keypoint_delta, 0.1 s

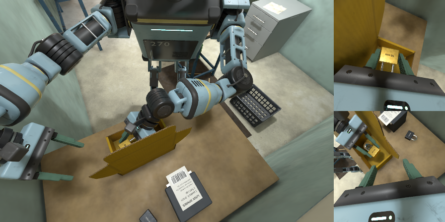R -237 409 78, 57 82 -4, -5 -1 -100, 73. L -128 522 148, -56 71 -42, -61 0 80, 50. Base. Camera 638, 2 87 49, 100 -2 0

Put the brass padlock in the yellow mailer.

R500499500 L500499500507500492495500508 B500500500
